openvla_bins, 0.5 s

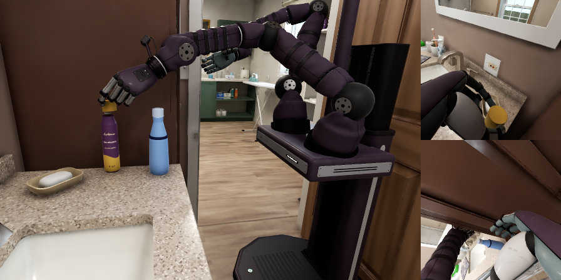R 40 -334 1022, -2 31 -95, -93 33 13, 114, tips 15 -24 137, 21 109 141, 4 109 141, -13 110 136, -28 111 118. L -284 -109 725, -69 57 44, 35 -27 90, 20, tips 15 -16 139, 15 -64 140, 7 -37 68, -9 -36 59, -23 -34 54. Camera 336, 4 -95 -30

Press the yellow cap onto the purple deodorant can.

128 128 128 128 128 128 255 128 128 128 128 128 128 128 128 128 128 128 128 128 128 128 127 128 129 128 128 128 11 128 128 128 128 128 128 128 128 128 128 128 128 128 128 128
